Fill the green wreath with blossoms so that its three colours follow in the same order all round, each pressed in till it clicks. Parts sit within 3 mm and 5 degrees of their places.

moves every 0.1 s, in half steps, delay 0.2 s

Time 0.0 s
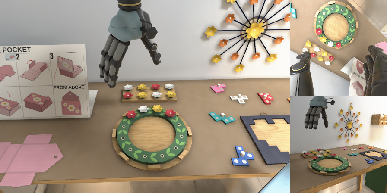C540 R489579380500600500417500444152t500408676i530590678m500590678r470590678e569438339

hold
Ri500503499r500503499
Ri500513494r500513494
Ri500520490r500520490
Ri500528482r500528482
Ri500522485r500522485
Ri500515489r500515489
Ri500508494r500508494
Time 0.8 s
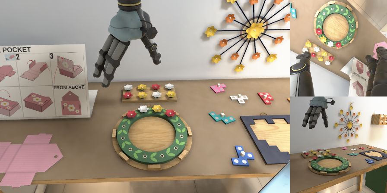C540 R489579380500600500417500444152t500407676i530613666m500590678r470613666e569438339

hold
hold
R502508508t500504500m500497500
R505520520500498500500t500507500m500493500
R505534534500496500500t500510500m500490500
R505540541500496500500t500511500m500489500
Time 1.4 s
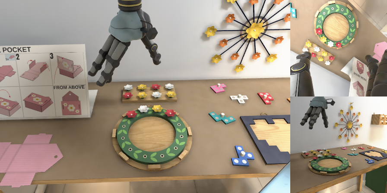C540 R489580381500600500418500443152t500409676i530624658m500588678r470624658e569438340

R506542543499496503500t500510499m500490499
R508544542499494503500t500508499m500490499
R508544542t500506499m500489499
R506544543501496502500t500506500m500489500
R506542543501494502500t500507500m500489500
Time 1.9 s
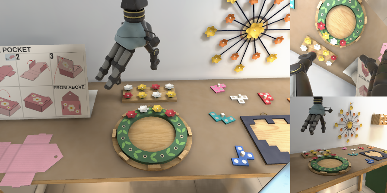C540 R490591392500600499420499440124t500424676i530623658m500571678r470623658e567444350

R510542542t500508500m500489500
R509542543501496502500t500508500m500488500
R506544543501496502500t500509500m500488500
R508544542500494500500t500509500m500488500
R506544543t500509500m500488500
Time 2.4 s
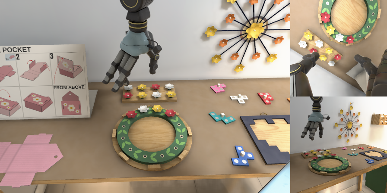C540 R492603403499600499423498437098t500433676i530623658m500555678r470623658e565452361

R507544540501496502500t500509500m500488500
R506546538501494502500t500509500m500495500
R506548535t500509500m500495500
R504552532501496502500t500510500
R505554525501496502500t500511500
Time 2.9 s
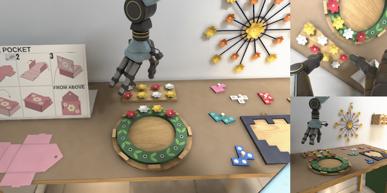C540 R494615414499600498426498433072t500445676i530623658m500540678r470623658e563462371

R504556519501494502500t500512500
R502552512t500503499i500501499m500493499r500501499
R501542506t500510498i500498502m500481496r500498502
R501526502t500502500i500501499m500501500r500501499
R500510500500500500500t500503500i500502498r500502498
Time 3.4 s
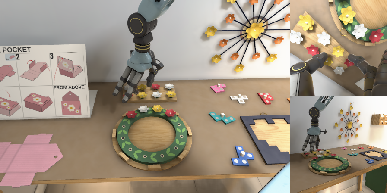C540 R494629419498600498428497430055t500457676i530623658m500535677r470623658e561472380

Rt500500501
Ri500503497m500505501r500503497
hold
R500506500
R499518498
R499524498
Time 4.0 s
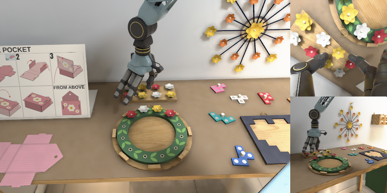C540 R494631419498600498428497430054t500460676i530622659m500538678r470622659e560474381

R497524499
R500516500
R500512500
hold
hold
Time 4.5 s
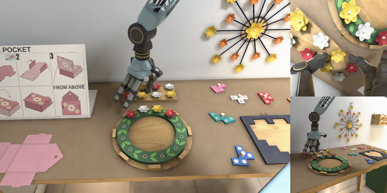C540 R494636419498600498428497430054t500460676i530622659m500538678r470622659e558477382

hold
R501502502
hold
hold
hold
hold
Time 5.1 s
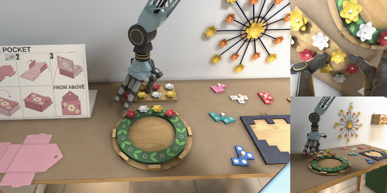C540 R494638419498600498428497430054t500460676i530622659m500538678r470622659e557478383

Rt500504500i500503498m500497500r500502498
Rt500505500m500495500
Rt500505500
Rt500505500m500495500r500503497
Rt500505500m500495500
Rt500501500m500499500
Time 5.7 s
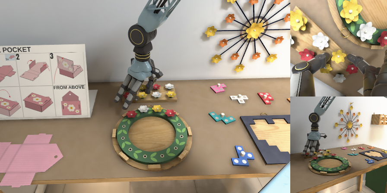C540 R494637419498600498428497430046t500464676i530624657m500533678r470621660e558478383

Rt500504499i500497503m500495499r500502498
Rt500505499i500493506m500492498r500498502
Ri500493506r500494505
Rt500506499i500492506m500492498r500493505
R502490499i500492506r500493505
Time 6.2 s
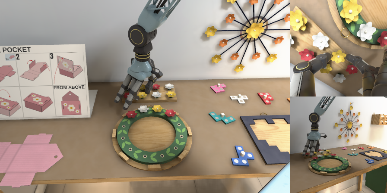C540 R494637419498600498428497430040t500467676i530621660m500530678r470619662e558478383

R502474499i500492506m500492498r500495504
R496454489500506500500i500492505r500493504
R488440470500516500500i500492505r500494504
R475446443500524500500i500492505
R465472419500528500500i500492505r500495503
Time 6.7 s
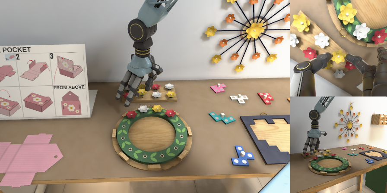C540 R494631418498600498426497433039t500468676i530609669m500530678r470608670e559474381

R459494404499528498500i500493504r500497502
R459502399499528498500
R459498399500530500500
R460500401498530501500
R461506407498528501500
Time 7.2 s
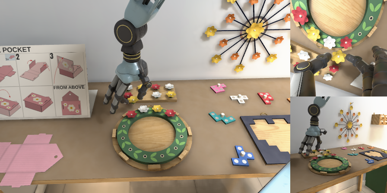C540 R484626395498600499411497454039t500468676i530599674m500530678r470604673e549464366

R467518418500524500500
R475524440500518500500
R488528470499510498500
R497524495
R500512500498500501500
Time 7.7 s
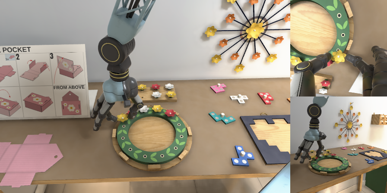C540 R476629375497600500403497474039t500468676i530599675m500530678r470604673e536461353

hold
hold
R500500500
R501502502500502500500
R504506502
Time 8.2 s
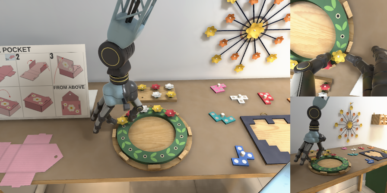C540 R476632374497600499403497475039t500468676i530599675m500530678r470604673e534463353

R503508505
R502510503
R501508502
R500506500
R500504500
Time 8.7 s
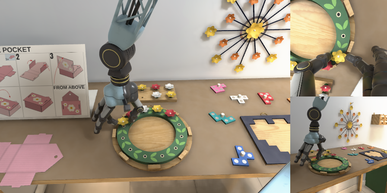C540 R477634375497600499403497476039t500468676i530599675m500530678r470604673e534464354

R500504500
R502506499
R500508500
R500508500
hold
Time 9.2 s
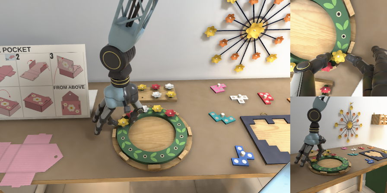C540 R477635375497600499403497476039t500468676i530599675m500530678r470604673e533465355

hold
R500500500t500505499i500499500
Rt500502499m500497499
Rt500499500i500501500m500501500
Ri500501500
Rt500499500m500501500
Rt500499500m500501500
Rt500498500m500502500
Rt500493500i500504497m500505500r500504498
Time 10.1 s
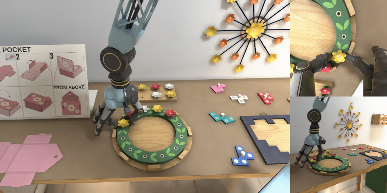C540 R477636375497600499403497476042t500467676i530599675m500532678r470604673e532466355

Rt500494500i500514491m500505500r500512492
Ri500516490
Ri500518488r500508494
Ri500513490r500508494
Ri500509493r500508493
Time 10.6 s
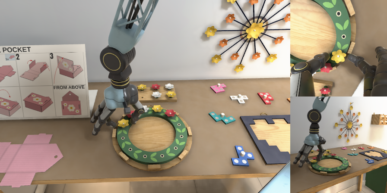C540 R476636375497600499403497476053t500461676i530610668m500537678r470612667e533466355

R500492500i500505495r500509493
R500484500
R495476498
R486472496i500505496
R472478491i500505496
